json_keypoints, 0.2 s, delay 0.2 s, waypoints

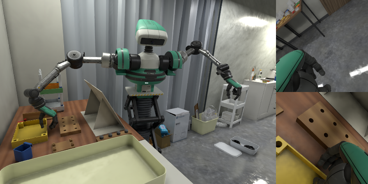R 198 -678 33, 9 -23 -97, -36 90 -25, 26, tips 15 27 124, 21 67 125, 4 67 125, -12 68 122, -28 70 109. L 341 534 205, 0 -1 -100, -91 -40 0, 11, tips 15 -28 124, 16 -65 125, 6 -43 74, -10 -41 66, -21 -39 60. Base. Camera 1135 -388 479, -93 27 -25, 27 96 4
{"right": {"points": [186.7, -649.6, 149.5, 206.1, -698.1, 39.1, 189.7, -657.2, 27.6], "thumb": [14.9, 26.8, 124.3], "index": [21.0, 67.3, 125.2], "middle": [4.1, 67.3, 125.2], "ring": [-12.1, 67.9, 121.7], "little": [-27.6, 69.9, 109.3]}, "left": {"points": [340.7, 535.1, 325.0, 326.4, 527.6, 205.0, 354.9, 540.2, 204.9], "thumb": [15.5, -28.2, 124.1], "index": [15.5, -65.4, 125.0], "middle": [6.4, -43.5, 74.3], "ring": [-9.7, -40.6, 66.1], "little": [-20.9, -38.8, 59.8]}, "base": [0.0, 0.0, 0.000]}

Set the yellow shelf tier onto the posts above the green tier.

{"right": {"points": [187.8, -650.0, 138.7, 206.3, -697.9, 27.9, 189.9, -657.0, 16.8], "thumb": [14.9, 26.5, 124.3], "index": [20.9, 67.5, 125.2], "middle": [4.1, 67.1, 125.3], "little": [-27.5, 69.8, 109.2]}, "left": {"points": [340.7, 534.9, 325.0, 325.9, 527.3, 205.0, 355.6, 540.5, 204.9], "thumb": [15.6, -28.0, 125.0], "index": [15.4, -65.3, 124.9], "middle": [6.4, -43.7, 74.0], "ring": [-9.7, -40.7, 66.1], "little": [-20.7, -38.8, 59.8]}, "base": [0.1, 0.1, 0.001]}
